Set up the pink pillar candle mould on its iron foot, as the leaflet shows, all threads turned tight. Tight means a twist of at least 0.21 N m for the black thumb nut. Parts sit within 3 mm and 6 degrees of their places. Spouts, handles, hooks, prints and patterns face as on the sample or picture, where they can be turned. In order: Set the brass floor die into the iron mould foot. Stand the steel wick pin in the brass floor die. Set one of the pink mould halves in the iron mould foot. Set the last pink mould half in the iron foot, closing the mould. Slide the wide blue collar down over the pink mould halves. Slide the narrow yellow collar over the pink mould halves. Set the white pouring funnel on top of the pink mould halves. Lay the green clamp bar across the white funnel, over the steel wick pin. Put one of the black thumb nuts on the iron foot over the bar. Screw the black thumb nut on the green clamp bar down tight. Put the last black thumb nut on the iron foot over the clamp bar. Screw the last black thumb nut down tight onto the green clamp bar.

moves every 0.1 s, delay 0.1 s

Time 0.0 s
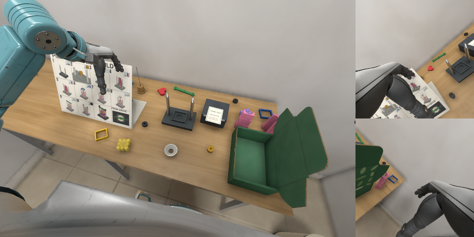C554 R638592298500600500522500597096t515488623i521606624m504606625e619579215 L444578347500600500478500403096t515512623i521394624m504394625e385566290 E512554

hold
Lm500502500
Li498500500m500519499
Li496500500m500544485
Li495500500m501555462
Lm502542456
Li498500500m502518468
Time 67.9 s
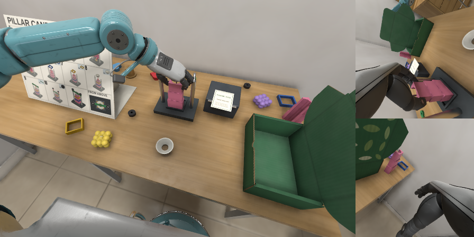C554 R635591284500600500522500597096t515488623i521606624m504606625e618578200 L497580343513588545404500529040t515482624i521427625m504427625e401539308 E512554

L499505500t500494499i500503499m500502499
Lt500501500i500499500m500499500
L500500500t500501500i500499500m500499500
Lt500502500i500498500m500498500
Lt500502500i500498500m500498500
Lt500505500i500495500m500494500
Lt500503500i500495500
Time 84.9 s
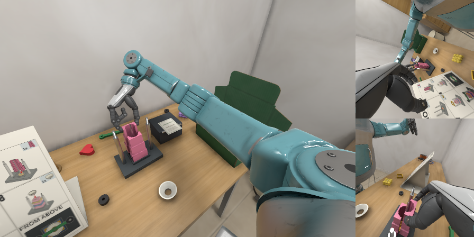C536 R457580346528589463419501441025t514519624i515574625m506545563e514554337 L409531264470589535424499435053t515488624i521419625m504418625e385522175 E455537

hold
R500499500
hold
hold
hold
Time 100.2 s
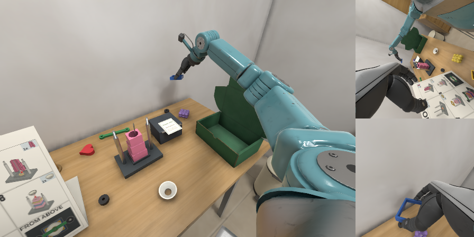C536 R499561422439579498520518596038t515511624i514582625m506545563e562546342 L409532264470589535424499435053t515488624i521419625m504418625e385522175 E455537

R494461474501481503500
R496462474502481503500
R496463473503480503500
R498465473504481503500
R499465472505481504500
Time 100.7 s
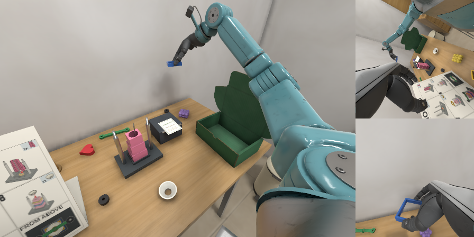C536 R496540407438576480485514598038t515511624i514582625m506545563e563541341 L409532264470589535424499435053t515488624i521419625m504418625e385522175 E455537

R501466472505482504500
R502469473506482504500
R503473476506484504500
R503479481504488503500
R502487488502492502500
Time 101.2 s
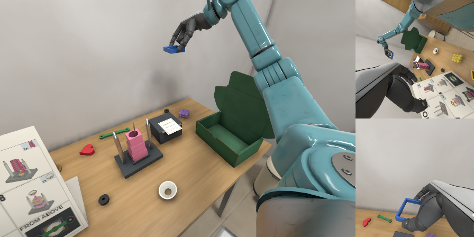C536 R497524393441575469455502589038t515511624i514582625m506545563e565537341 L409532264470589535424499435053t515488624i521419625m504418625e385522175 E455537

R500494495501496501500
hold
hold
hold
R500500500 L500499500
R501494499e498497500 L501494499e497505508
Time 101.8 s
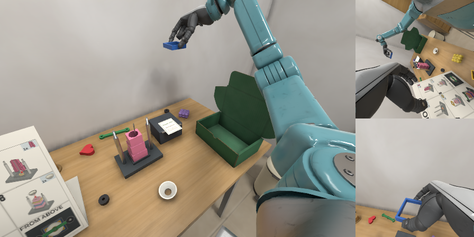C536 R497522391442575467451500587038t515511624i514582625m506545563e564536341 L409532264470589535424499435053t515488624i521419625m504418625e385522175 E455537

R502485499e493491500 L501486499e496507515
R501477499e487486500 L501478499e498506521
R501475499501500500500e485483500 L501475499500500501500e500498519
R500477500e489482499 L500478500e503494513
R500483501e492484498 L499483500e503493510
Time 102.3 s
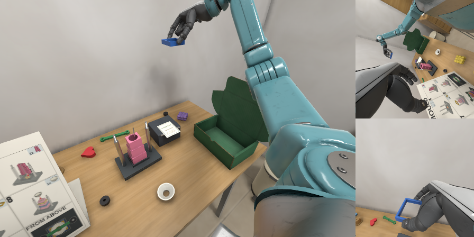C536 R496519392442575468451499587038t515511624i514582625m506545563e558538343 L408529265469588535424499435053t515488624i521419625m504418625e382531184 E455537

R499484501e491483498 L499483501e503494511
R498485501e491484498 L499484502e504495510
R499492501e492490498 L499491502500500499500e502499510
R499499502499501500500e494498500 L499499501e501505507
hold
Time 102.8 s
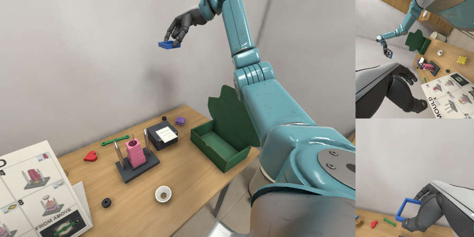C536 R493522396442575468451499587038t515511624i514582625m506545563e550540345 L404532269470589535424499436053t515488624i521419625m504418625e380538193 E455537

R499500500500500500500
R501498499
hold
B500498502
B498490513
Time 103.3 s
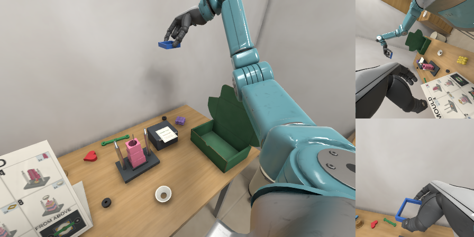C536 R493522396442575468451499587038t515511624i514582625m506545563e550540345 L405532269470589535424499436053t515488624i521419625m504418625e381539193 E455537

B495477530
B493464547
B492456557
R501501501 B492454560
B492457555
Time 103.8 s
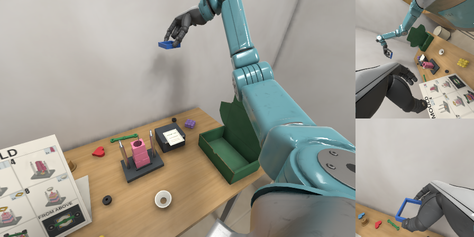C536 R493522396442575468451500587038t515511624i514582625m506545563e550540342 L405532269470589535424499436053t515488624i521419625m504418625e378539195 E455537

B494466544
B496479528
hold
Rt502538490i505462490
hold
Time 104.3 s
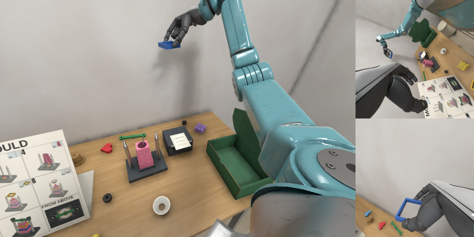C536 R492522396442575468451500587038t515511624i514582625m506545563e550540345 L405532269470589535424499436053t515488624i521419625m504418625e381539193 E455537

hold
hold
hold
hold
E504502
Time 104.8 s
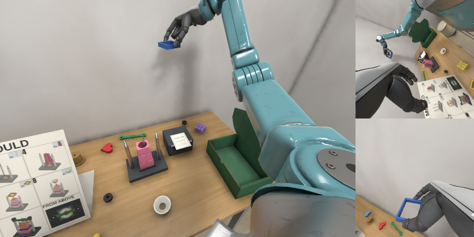C536 R493522396442575468451500587037t513511624i516582625m506545563e550540345 L405532269470589535424499436053t515488624i521419625m504418625e381539193 E455537

E522509
E553521
Rt505538491 E588533
E614543
E625548
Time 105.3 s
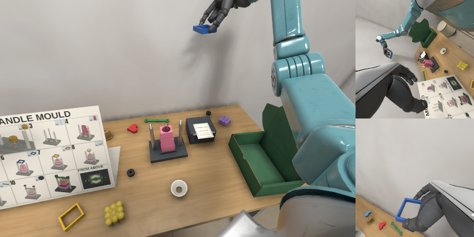C542 R534520393436575483474500597037t514511624i516582625m506545563e577538329 L417530291479589541410499456053t515488624i521419625m504418625e376536224 E469542

E620546
E598538
E563524
hold
hold
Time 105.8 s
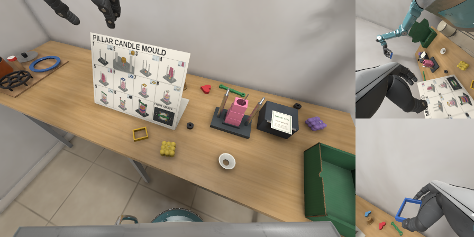C554 R613516353436575519527500596037t514511624i516582625m506545563e617534277 L461526326503589546400499509053t515488624i521419625m504418625e391532290 E500554

hold
hold
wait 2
R495506499500496500500t506538490i503463490
R488512498500491500500
R481519497500486500500
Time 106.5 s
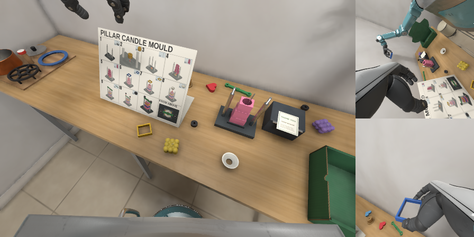C554 R615517350436575518526500597038t516511624i516582625m506545563e618535274 L463525327505589546401499511053t515488624i521419625m504418625e392532293 E502554

R477524496500483500500
R474528495500481500500
R473528495500480500500t502538491
R473528495500480500500
R473528496499480500500
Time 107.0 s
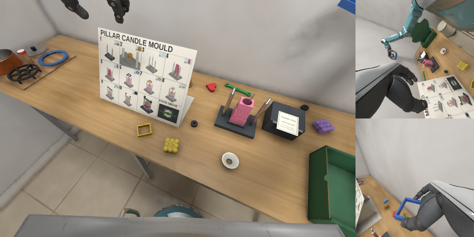C554 R603529348434575499498499600037t518511624i516582625m506545563e617543275 L463525327505589546401499511053t515488624i521419625m504418625e392532293 E502554

R473528496499480501500
R473528495500480501500
R472528495500480500500e494511504
R472528495500480500500e494508504
R473528495500481500500e492508506
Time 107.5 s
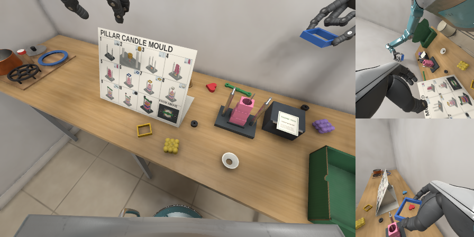C554 R589544344438574475462499593037t517511624i516582625m506545563e613550279 L463525327505589546401499511053t515488624i521419625m504418625e392532293 E502554

R472529495500481500500e491508507
R472528495499480500500e488507510
R472528495499480500500e487506511
R471528495500480500500t501538490e486505511
R471528495500481500500e486503510
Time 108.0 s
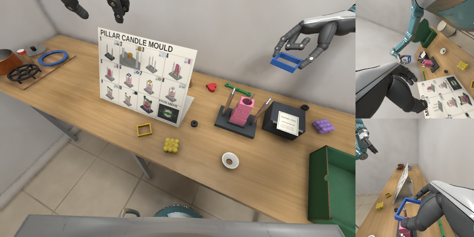C554 R575559341451574454432500573037t517511624i516582625m506545563e608554283 L463525327505589546401499511053t515488624i521419625m504418625e392532293 E502554

R472530495500481500500e484504511
R474535495500482500500e483508511
R483543497500488500500
R492548498500494500500
R498543499
